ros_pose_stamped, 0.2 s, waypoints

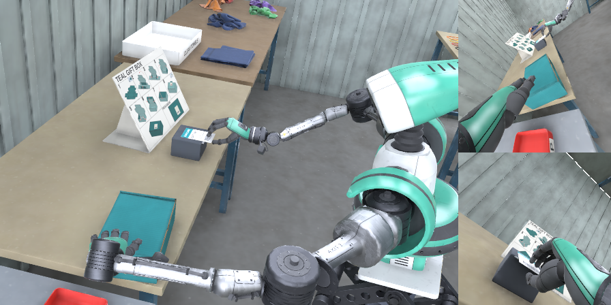R 702 -264 880, 76 22 -60, 58 16 80, 19, tips 15 29 125, 21 64 125, 4 63 125, -12 63 122, -28 66 109. L 544 496 918, 9 -14 -99, -54 82 -17, 30, tips 56 -104 74, 27 -143 97, 4 -154 102, -18 -145 98, -40 -123 85. Base. Camera 84 1094 1683, 32 -80 -50, -89 -43 12
right_pose: {position: {x: 0.7017, y: -0.2639, z: 0.8800}, orientation: {x: 0.543, y: 0.713, z: 0.357, w: 0.265}}
right_gripper: {position: 0.0192}
right_thumb: {thumb_x: 0.0152, thumb_y: 0.0292, thumb_z: 0.1245}
right_index: {index_x: 0.0211, index_y: 0.0638, index_z: 0.1255}
right_middle: {middle_x: 0.0040, middle_y: 0.0630, middle_z: 0.1255}
right_ring: {ring_x: -0.0123, ring_y: 0.0631, ring_z: 0.1218}
right_little: {little_x: -0.0280, little_y: 0.0665, little_z: 0.1089}
left_pose: {position: {x: 0.5443, y: 0.4957, z: 0.9183}, orientation: {x: -0.285, y: 0.955, z: -0.082, w: 0.022}}
left_gripper: {position: 0.0300}
left_thumb: {thumb_x: 0.0565, thumb_y: -0.1035, thumb_z: 0.0740}
left_index: {index_x: 0.0266, index_y: -0.1434, index_z: 0.0967}
left_middle: {middle_x: 0.0041, middle_y: -0.1536, middle_z: 0.1017}
left_ring: {ring_x: -0.0178, ring_y: -0.1449, ring_z: 0.0976}
left_little: {little_x: -0.0400, little_y: -0.1231, little_z: 0.0847}
base: {forward: 0.0000, left: 0.0000, turn_left: 0.000}

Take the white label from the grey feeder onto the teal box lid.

right_pose: {position: {x: 0.7180, y: -0.2601, z: 0.8807}, orientation: {x: 0.548, y: 0.710, z: 0.352, w: 0.266}}
right_gripper: {position: 0.0140}
right_thumb: {thumb_x: 0.0152, thumb_y: 0.0322, thumb_z: 0.1245}
right_index: {index_x: 0.0211, index_y: 0.0608, index_z: 0.1255}
right_middle: {middle_x: 0.0040, middle_y: 0.0610, middle_z: 0.1255}
right_ring: {ring_x: -0.0123, ring_y: 0.0613, ring_z: 0.1218}
right_little: {little_x: -0.0280, little_y: 0.0631, little_z: 0.1095}
left_pose: {position: {x: 0.5437, y: 0.4957, z: 0.9187}, orientation: {x: -0.284, y: 0.955, z: -0.082, w: 0.021}}
left_gripper: {position: 0.0297}
left_thumb: {thumb_x: 0.0550, thumb_y: -0.1040, thumb_z: 0.0741}
left_index: {index_x: 0.0265, index_y: -0.1434, index_z: 0.0966}
left_ring: {ring_x: -0.0175, ring_y: -0.1448, ring_z: 0.0978}
left_little: {little_x: -0.0401, little_y: -0.1232, little_z: 0.0847}
base: {forward: 0.0000, left: 0.0004, turn_left: 0.000}
